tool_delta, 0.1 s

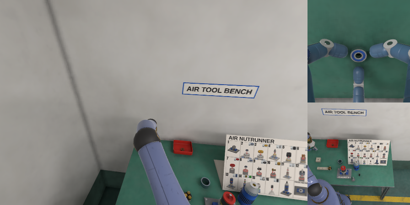R -17 777 635, 0 100 0, -80 0 60, 36, tips 0 -26 133, 23 13 133, -23 13 133. Base. Camera 789, 0 51 86, 100 0 0

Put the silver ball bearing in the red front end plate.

R499499508500500500501t500499501i500501500m499500500 B500500500
